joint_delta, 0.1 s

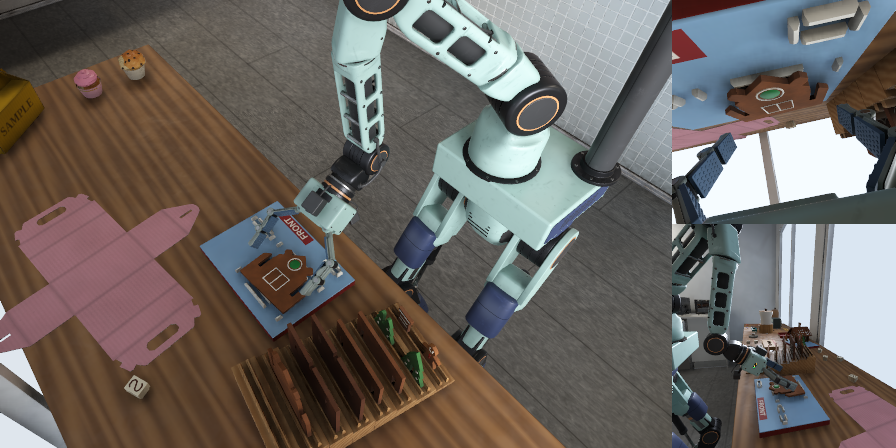R joints 27 45 -8 143 142 66 -1, 478 -136 883, 83 7 -55, -9 100 -1, 138. Torso joints 381. Base. Camera 727 341 1690, -40 -48 -78, -77 63 0

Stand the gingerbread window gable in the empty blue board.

R499506500494500494503500 B500500500
